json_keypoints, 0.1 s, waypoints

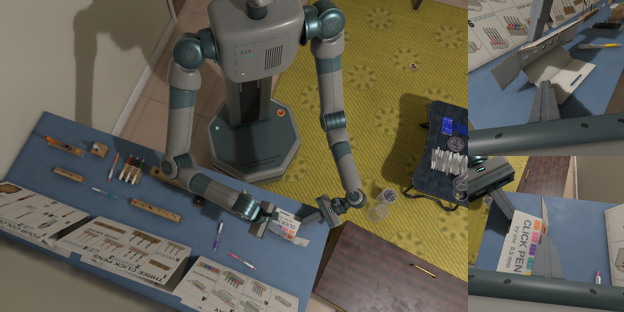R 687 -74 89, 36 44 -82, 79 -61 2, 0. L 665 9 18, 14 -90 -42, -99 -14 -2, 0. Base. Camera 847 -243 1552, -33 4 -94, 23 97 -4
{"right": {"points": [643.2, -127.5, 187.2, 678.8, -68.0, 88.8, 694.6, -80.3, 89.1]}, "left": {"points": [649.0, 117.3, 68.0, 655.5, 8.0, 18.0, 675.3, 10.8, 18.3]}, "base": [0.0, 0.0, 0.000]}

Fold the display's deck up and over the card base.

{"right": {"points": [614.6, -103.0, 190.6, 648.7, -42.3, 92.4, 664.6, -54.5, 92.4]}, "left": {"points": [648.0, 115.9, 56.2, 652.5, 8.4, 2.1, 672.3, 11.0, 2.2]}, "base": [0.1, -0.1, -0.001]}
